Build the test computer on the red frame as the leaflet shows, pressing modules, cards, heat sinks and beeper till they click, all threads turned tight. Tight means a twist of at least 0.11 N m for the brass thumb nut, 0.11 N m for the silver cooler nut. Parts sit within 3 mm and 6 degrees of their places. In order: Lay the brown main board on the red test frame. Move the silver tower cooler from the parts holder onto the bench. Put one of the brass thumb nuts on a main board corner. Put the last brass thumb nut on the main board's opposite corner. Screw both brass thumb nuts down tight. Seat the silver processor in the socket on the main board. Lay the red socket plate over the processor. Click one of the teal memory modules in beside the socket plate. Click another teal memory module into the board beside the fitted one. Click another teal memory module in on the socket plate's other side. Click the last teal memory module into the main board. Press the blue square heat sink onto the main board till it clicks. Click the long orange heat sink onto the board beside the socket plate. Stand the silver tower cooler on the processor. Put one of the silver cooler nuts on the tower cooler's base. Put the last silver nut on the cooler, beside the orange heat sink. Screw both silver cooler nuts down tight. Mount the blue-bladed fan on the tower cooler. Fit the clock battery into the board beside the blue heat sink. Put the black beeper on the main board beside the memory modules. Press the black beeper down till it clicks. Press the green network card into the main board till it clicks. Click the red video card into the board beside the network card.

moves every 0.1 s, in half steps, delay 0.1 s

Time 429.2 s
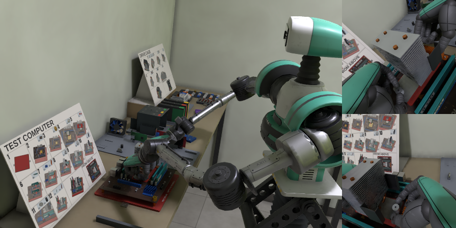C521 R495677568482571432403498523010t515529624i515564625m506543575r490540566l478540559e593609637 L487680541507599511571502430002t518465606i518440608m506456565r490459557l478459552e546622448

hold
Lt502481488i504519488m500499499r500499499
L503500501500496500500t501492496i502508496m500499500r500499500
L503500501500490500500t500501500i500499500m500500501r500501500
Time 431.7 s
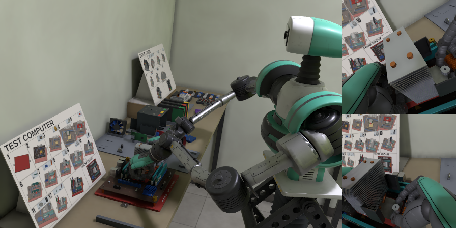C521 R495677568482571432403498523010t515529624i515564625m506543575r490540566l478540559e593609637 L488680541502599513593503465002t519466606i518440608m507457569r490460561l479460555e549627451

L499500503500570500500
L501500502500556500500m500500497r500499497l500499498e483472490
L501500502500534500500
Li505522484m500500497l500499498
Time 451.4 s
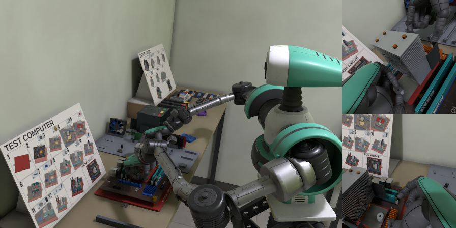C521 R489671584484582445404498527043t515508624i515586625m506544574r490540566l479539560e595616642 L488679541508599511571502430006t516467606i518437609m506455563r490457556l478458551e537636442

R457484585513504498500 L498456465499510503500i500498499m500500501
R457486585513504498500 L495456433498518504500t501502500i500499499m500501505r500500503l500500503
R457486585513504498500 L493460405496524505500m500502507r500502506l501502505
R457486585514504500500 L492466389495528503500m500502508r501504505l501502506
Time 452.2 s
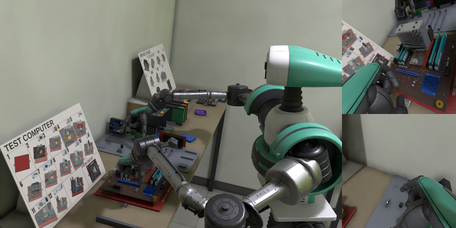C521 R471666620484591462405496530061t515495624i515599625m506544574r490540566l479539560e586621639 L486664507504600505547503412008t517470606i518436608m506456573r490460564l479460558e547627416

R457486585514506500500 L494472381495530503500m500500501
R456486588514506500500e450504481 L493472384495530503500r500500501l500501501
R456486588516504499500 L495474397495528503500
R455486586516504499500 L494478412497522502500
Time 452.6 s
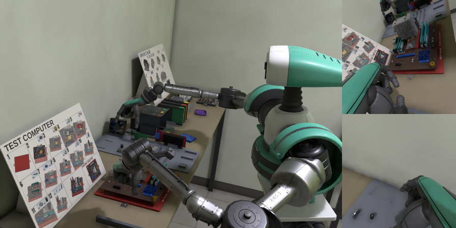C521 R461662641485595473406494533061t515495624i515599625m506544574r490540566l479539560e575622635 L484657480501600501524501403008t517469606i518436608m506456574r490460566l478461560e553624408

R459490579513504498500 L495486433497516502500
R465496570512504499500 L497490453498512501500
R477508547510504500500 L499494477
R488518525 L500496493499502498500
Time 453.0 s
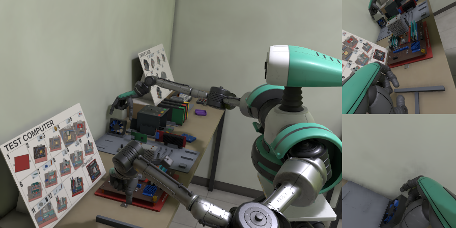C521 R454662656486597480406493534061t515495624i515599625m506544574r490540566l479539560e562621627 L483654469500600500515500401008t517469606i518436608m506456574r490460566l478461560e555623406

R495514511
R498504504
L500500500
hold
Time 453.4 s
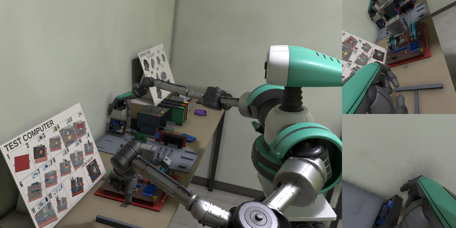C521 R453664657485597481406493534061t515495624i515599625m506544574r490540566l479539560e561621626 L483654469500600499515499401008t517469606i518436608m506456574r490460566l478461560e555623406

hold
hold
R499500503
hold
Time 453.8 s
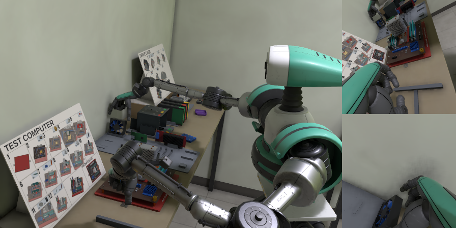C521 R453664657485597481406493535061t515495624i515599625m506544574r490540566l479539560e560621626 L483654469500600499515499401008t517469606i518436608m506456574r490460566l478461560e555623406

hold
hold
R500512500
R498526501498500501500
R498528501
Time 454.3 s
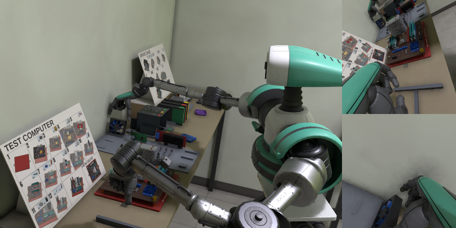C521 R453666657485597481406492535061t515495624i515599625m506544574r490540566l479539560e560622625 L483654469500600499515499401008t517469606i518436608m506456574r490460566l478461560e555623406

R501524502
R503518501
R502512499
hold
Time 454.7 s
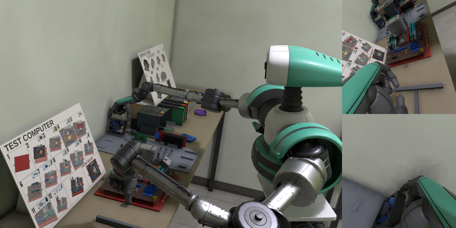C521 R453671657485597480407492535061t515495624i515599625m506544574r490540566l479539560e560624625 L483654469500600499515499401008t517469606i518436608m506456574r490460566l478461560e555623406

R500502500
hold
hold
Rt500503500i500497500
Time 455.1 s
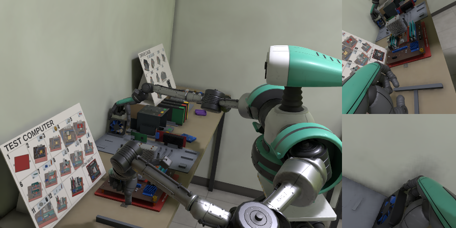C521 R453671657485597481407492535055t515499624i515595625m506544574r490540566l479539560e559624625 L483654469500600499515499401008t517469606i518436608m506456574r490460566l478461560e555623406

Rt500505500i500495500
Rt500505500i500495500
Rt500505500i500495500
Rt500505500i500499500
Rt500503501i500496501
Rt500511501i500488501m500500498r500501498l500500498
Rt501518500i501479500m500500497r500500497l501500497
Rt501521500i501478500m500500497
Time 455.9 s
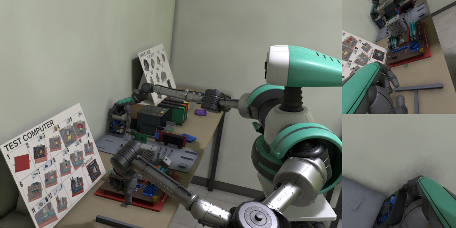C521 R453671657485597481407492535051t515502625i515592625m506544572r490540565l479539558e559624625 L483654469500600499515499401008t517469606i518436608m506456574r490460566l478461560e555623406

R500494500t501522500m500500497r500500497l501501497
R500490500m500500497r500500497
R501484502m500500497r500500497l500500498
R503480501m500500497r500500497l500500498
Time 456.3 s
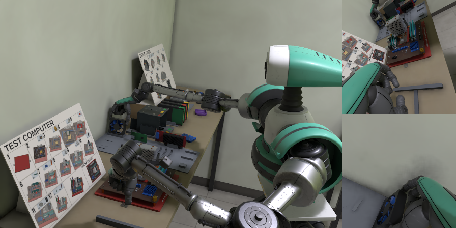C521 R453670657485597481406492535051t515502625i515591625m506544569r491540561l479540555e559623625 L483654469500600499515499401008t517469606i518436608m506456574r490460566l478461560e555623406

R502472499
R500468500t501521499m500500497r500501497l500501498
R500478500
Rm500500497l500501498
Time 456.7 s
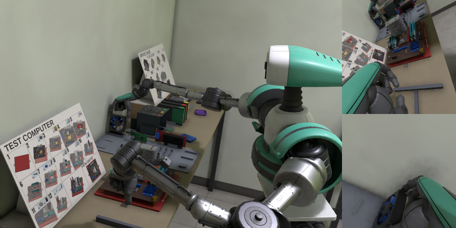C521 R453665657485597481407492535051t515502625i515591625m506544566r491541558l479540553e560622626 L483654469500600499515499401008t517469606i518436608m506456574r490460566l478461560e555623406

R500498500m500501498r499501498
hold
Rm500501499l501499502
Rl501499502
hold
Rl501499501
hold
Rl501499501
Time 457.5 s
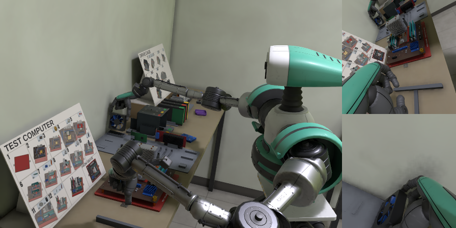C521 R453664657485597481407492535051t515502625i515591625m506545563r490542556l479539553e560621626 L483654469500600499515499401008t517469606i518436608m506456574r490460566l478461560e555623406

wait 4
R503494483502500499500
R506488462
R511482434504498499500
R514476411506498498500e545496530
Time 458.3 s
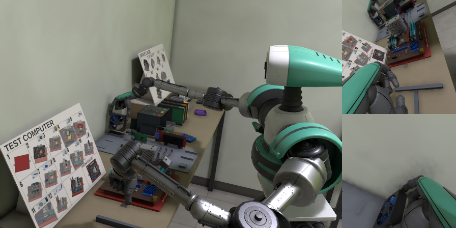C521 R453663652485597482407492535051t515502625i515591625m506545563r490542556l479539554e565623629 L483654469500600499515499401008t517469606i518436608m506456574r490460566l478461560e555623406

R519472393505498497500e537488526
R523470385505498497500
R528470382505498497500
R534470383505498497500
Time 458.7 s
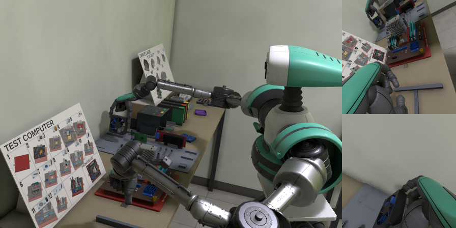C521 R458656626487598487406492533051t515502625i515591625m506545563r490542556l479539554e572621634 L483654469500600499515499401008t517469606i518436608m506456574r490460566l478461560e555623406

R538468385507498495500
R542468387507498495500
R547468388508498497500
R555468392508498497500e491492497
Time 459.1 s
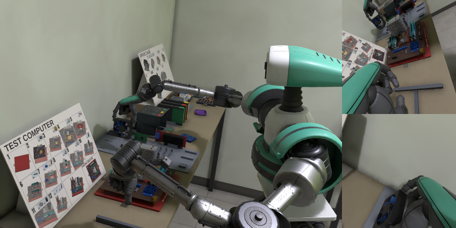C521 R467650601488599493405491531051t515502625i515591625m506545563r490542556l479539554e572620634 L483654469500600499515499401008t517469606i518436608m506456574r490460566l478461560e555623406

R562466395507498495500e483490492
R564466398505500497500
R568468401505498497500
R571470405507498495500
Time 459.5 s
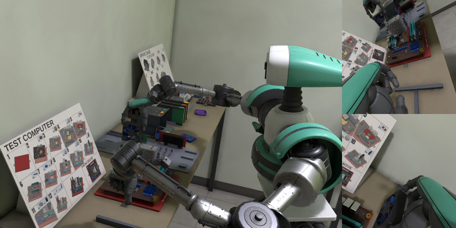C521 R479644582489599497405491531051t515502625i515591625m506545563r490542556l479539554e568619632 L483654469500600499515499401008t517469606i518436608m506456574r490460566l478461560e555623406

R566474416507498495500
R556480430507498495500
R536498454
R519512475
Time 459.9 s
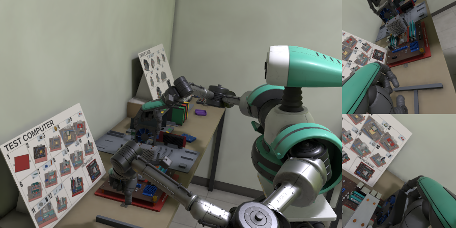C521 R492639565491600501405491529051t515502625i515591625m506545563r490542556l479539554e562620628 L483654469500600499515499401008t517469606i518436608m506456574r490460566l478461560e555623406

R508512490
hold
R500500500
hold
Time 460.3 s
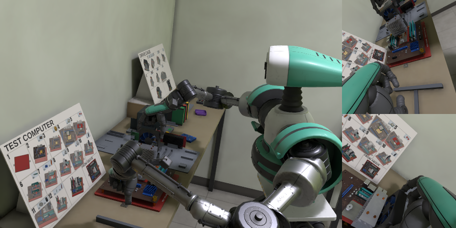C521 R494642563492600501405492529051t515502625i515591625m506545563r490542556l479539554e561621627 L483654469500600499515499401008t517469606i518436608m506456574r490460566l478461560e555623406

hold
R501502497502500499500
R500506493503502498500
R500506493
R499508496
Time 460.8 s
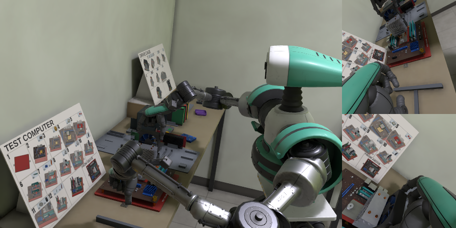C521 R494643562493600503405493530051t515502625i515591625m506545563r490542556l479539554e560621626 L483654469500600499515499401008t517469606i518436608m506456574r490460566l478461560e555623406

R500510500
R500508500e503496505
R500508500
R500508500
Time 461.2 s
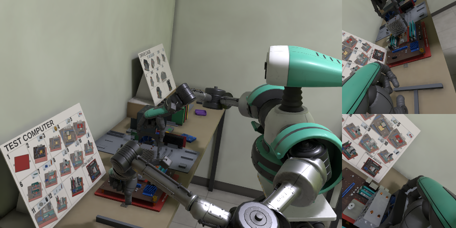C521 R493645562493600503405493530051t515502625i515591625m506545563r490542556l479539554e560621626 L483654469500600499515499401008t517469606i518436608m506456574r490460566l478461560e555623406

R502510499
R502510499
R501510502
R501508502
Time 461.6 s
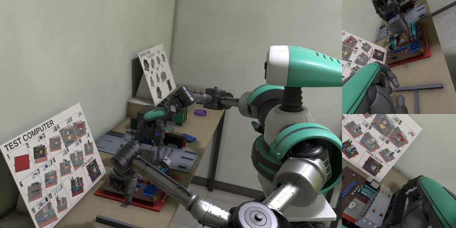C521 R494648562493600503405493530051t515502625i515591625m506545563r490542556l479539554e561622626 L483654469500600499515499401008t517469606i518436608m506456574r490460566l478461560e555623406

R502508499
R502510499
R500510500
R500508500
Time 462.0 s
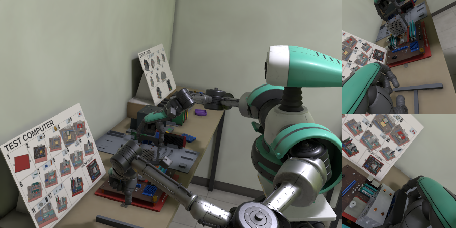C521 R494650562493600503405493530051t515502625i515591625m506545563r490542556l479539554e562623627 L483654469500600499515499401008t517469606i518436608m506456574r490460566l478461560e555623406

R500508500
R500508500
R500508500
R502508499
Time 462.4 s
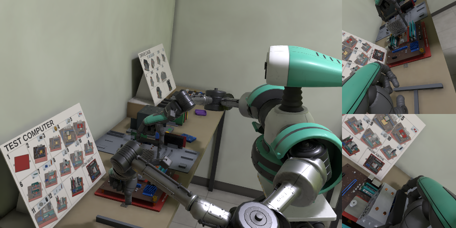C521 R493652562493600503405493530051t515502625i515591625m506545563r490542556l479539554e562623627 L483654469500600499515499401008t517469606i518436608m506456574r490460566l478461560e555623406

R502510499
R502510499
R501510502
R501508502
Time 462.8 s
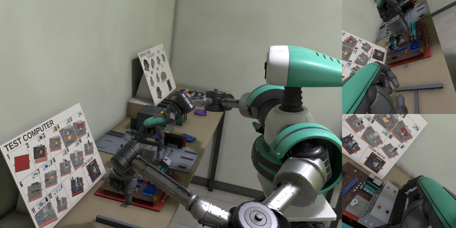C521 R494654562493600503405493530051t515502625i515591625m506545563r490542556l479539554e562624627 L483654469500600499515499401008t517469606i518436608m506456574r490460566l478461560e555623406

R500504500
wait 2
Rt501512501i501489501l500499501
Rt500501500i500499500l500500501
Rt500499500i500501500l500501500
Rt500499500i500501500l500501500
Rt500498500i500501500
Rt500498500i500502500l501500500
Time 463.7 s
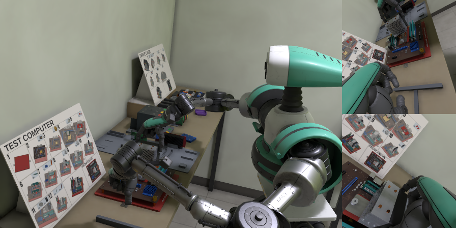C521 R494655562493600503405493530056t515499624i514595625m506545563r490542556l478539554e563625627 L483654469500600499515499401008t517469606i518436608m506456574r490460566l478461560e555623406

Rt500496500i500504500m500499504r500499502l501500502
Rm500498507r500499506l500500503
Rm500498507l500500503
Rm500500506l500500503
Rm500501505r500500502l501500502
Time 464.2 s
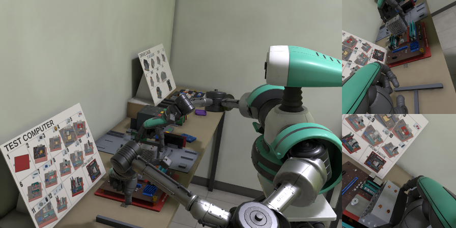C521 R494655562493600503405493530060t515495624i514598625m506543571r490541562l478539558e563625627 L483654469500600499515499401008t517469606i518436608m506456574r490460566l478461560e555623406

Rr500500502l501500502
R500496500m500500502r500500502
R500490500r500500502
R502480499r500500502
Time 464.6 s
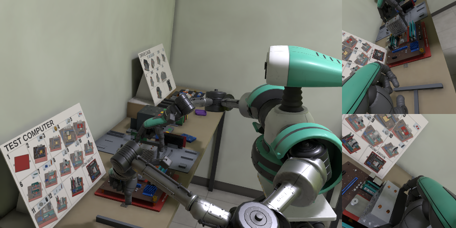C521 R494653562493600503405493530061t515495624i514598625m506544574r490541565l479539559e562624627 L483654469500600499515499401008t517469606i518436608m506456574r490460566l478461560e555623406

R502472499
R500474500
R500486500
hold
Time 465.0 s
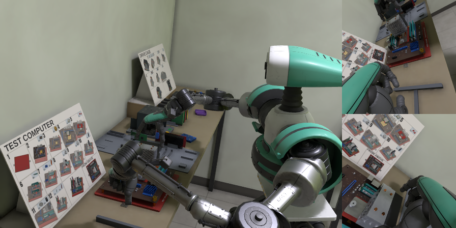C521 R494649562493600503405493530061t515495624i514598625m506544574r490541566l479539559e561623626 L483654469500600499515499401008t517469606i518436608m506456574r490460566l478461560e555623406

hold
R500482500t500502500i500497500
R499464503501498502500t500508500i500492500
R491462516505486504500t500512500i500488500
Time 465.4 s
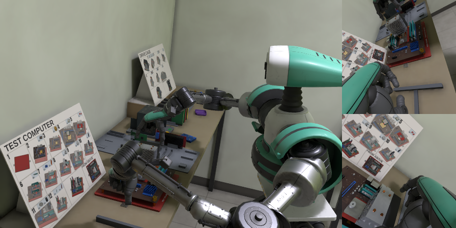C521 R493644562492600503404492528052t515501625i514592625m506544574r490541566l479539559e561622626 L483654469500600499515499401008t517469606i518436608m506456574r490460566l478461560e555623406

R481476530509474506500t500512500i500488500
R475500539512468507500t500511500i500488500
R472520541513464508500t500511500i500488500
R473530542513462508500t500510500i500488500
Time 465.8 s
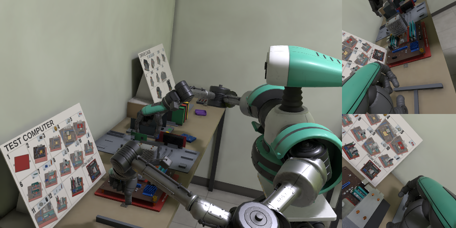C521 R487645571486599510401486502030t515515625i515576625m506544574r490541566l479539559e568620632 L483654469500600499515499401008t517469606i518436608m506456574r490460566l478461560e555623406

R473532542513462508500t500509500i500488500
R472532544514462510500t500509500i501488500
R472532544512462511500t500509500i500494500
R472532544511460509500t500511500i500494500
